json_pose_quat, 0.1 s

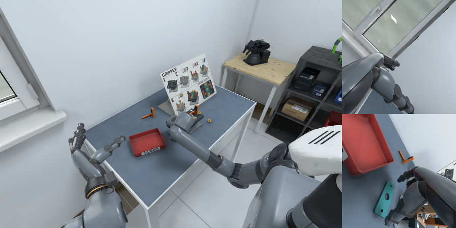R 570 -361 847, -6 -39 -92, 96 -26 4, 63, tips 17 -8 123, 28 99 125, 6 43 75, -13 40 66. L 556 68 1204, 39 -92 -1, -91 -39 -14, 96, tips 17 13 122, 29 -106 123, 6 -107 125, -18 -107 121. Camera 198 255 1582, 42 -63 -65, -84 -55 0
{"right": {"position": [0.570, -0.361, 0.847], "rotation": [0.138, 0.780, 0.593, -0.145], "gripper": 0.063, "thumb": [0.017, -0.008, 0.123], "index": [0.028, 0.099, 0.125], "middle": [0.006, 0.043, 0.075], "ring": [-0.013, 0.040, 0.066]}, "left": {"position": [0.556, 0.068, 1.204], "rotation": [0.343, 0.564, -0.433, 0.614], "gripper": 0.096, "thumb": [0.017, 0.013, 0.122], "index": [0.029, -0.106, 0.123], "middle": [0.006, -0.107, 0.125], "ring": [-0.018, -0.107, 0.121]}}

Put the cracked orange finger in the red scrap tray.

{"right": {"position": [0.570, -0.361, 0.883], "rotation": [0.134, 0.787, 0.587, -0.137], "gripper": 0.049, "thumb": [0.017, 0.003, 0.124], "index": [0.027, 0.088, 0.125]}}
